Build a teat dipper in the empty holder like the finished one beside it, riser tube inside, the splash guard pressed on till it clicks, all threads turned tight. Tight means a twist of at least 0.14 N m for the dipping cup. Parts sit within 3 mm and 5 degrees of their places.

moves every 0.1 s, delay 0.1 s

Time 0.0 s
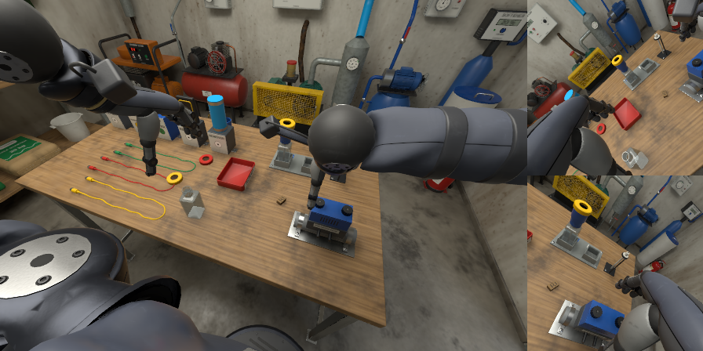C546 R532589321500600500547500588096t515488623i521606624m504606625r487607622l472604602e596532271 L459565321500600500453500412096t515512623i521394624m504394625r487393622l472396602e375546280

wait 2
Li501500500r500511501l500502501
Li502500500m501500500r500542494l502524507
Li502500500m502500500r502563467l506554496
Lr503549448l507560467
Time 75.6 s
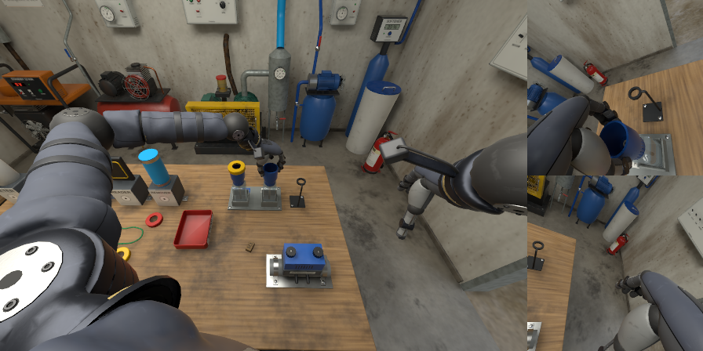C546 R568586304500600500547500588096t515488623i521606624m504606625r487607622l472604602e625536238 L506627371500600500409499458044t515483624i524424625m507425625r490458556l478459552e412562330

L501500500500537500500e513519505
L501500499500541500500
L500500499500545500500
L500500499500542499500
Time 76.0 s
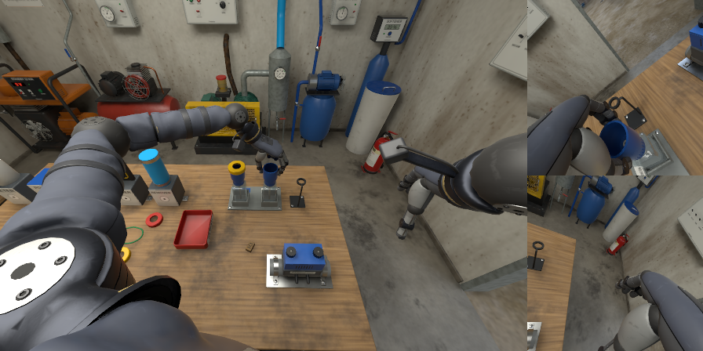C546 R568586304500600500547500588096t515488623i521606624m504606625r487607622l472604602e625536238 L506627371499600499401499512044t515483624i524424625m507425625r490458556l478459551e419569333

L500500500500533499500
L500500500501524500500
L500500499501518501500
L500499499500519501500e519496505
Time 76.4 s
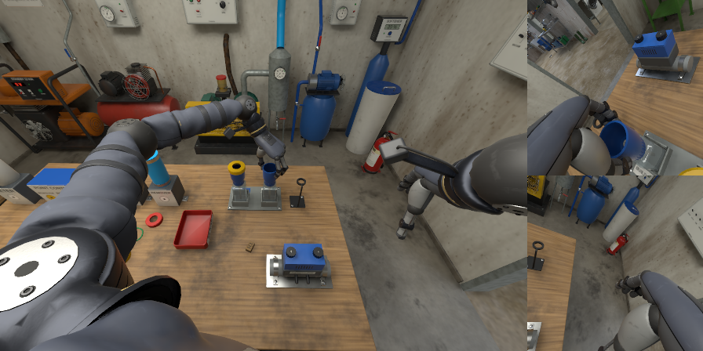C547 R568586304500600500547500588096t515488623i521606624m504606625r487607622l472604602e625536238 L506627371500600500419500559044t516484624i524424625m507425625r490458556l478459551e430572337

L500500500500524500500
L500500500500527500500
L500500499500528500500
L500500499500525500500t496477496m500509498r500499500e526494504
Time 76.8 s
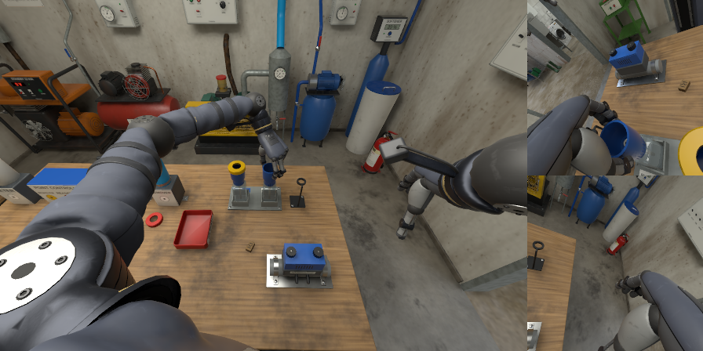C547 R568586304500600500547500588096t515488623i521606624m504606625r487607622l472604602e625536238 L506627371500600500443500582044t518484624i523424626m506425625r490458556l478459551e440571339

L500500500500519500500
L499500500501512501500t493477495
Lt489478495
L498500499500502500500
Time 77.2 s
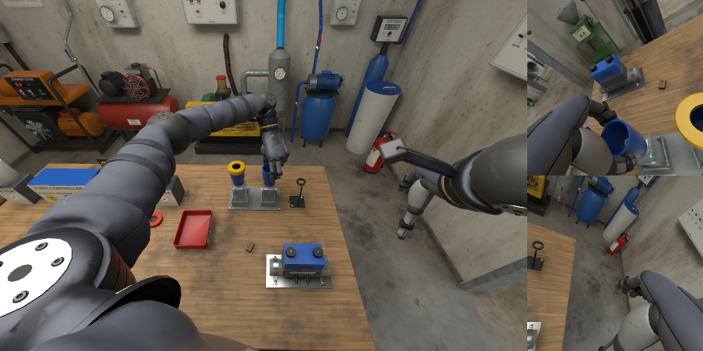C546 R568586304500600500547500588096t515488623i521606624m504606625r487607622l472604602e625536238 L506627371500600500467500594043t523483625i522423626m505427625r490457556l478459551e448569340

Lt487478495
Lt490479495
Lt493490498i501506499m501504499
Lt501500500i500499500m500499500
